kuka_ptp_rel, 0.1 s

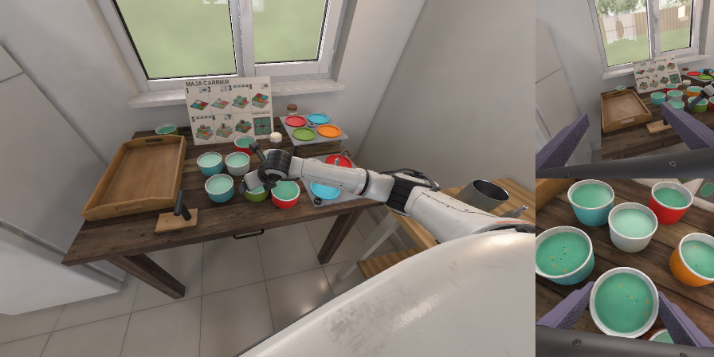R joints 48 39 -62 101 -147 71 49, 586 -179 38, 56 6 -82, 11 -99 0, 104. L joints -17 22 83 143 -75 88 -22, 312 377 339, 91 -36 -23, -37 -93 -1, 128. Torso joints 336. Base. Camera 144 -33 546, 64 -29 -72, -41 -91 0

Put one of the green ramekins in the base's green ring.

R: PTP_REL {A1 1.08, A2 0.29, A3 0.67, A4 0.99, A5 1.25, A6 1.60, A7 -0.27}
R: GRIP(91.0)
L: PTP_REL {A1 0.01, A2 0.02, A3 -0.08, A4 0.02, A5 -0.07, A6 -0.03, A7 0.03}
